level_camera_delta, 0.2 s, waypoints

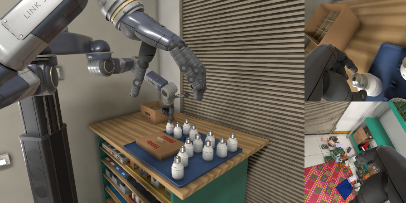R 21 75 362, 0 100 0, 98 0 -21, 96, tips 15 -12 123, 21 106 124, 4 106 125, -13 107 122, -28 104 102. L 92 418 1158, 0 100 0, 3 0 -100, 23, tips 15 -20 124, 15 -73 126, 6 -43 74, -10 -40 66, -21 -39 60. Base. Camera 510, -1 25 97, 100 4 0

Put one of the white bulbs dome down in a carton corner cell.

R500500500500500500500 L500499500500500500496t500496500i500505500m500500500l500500500 B500500500
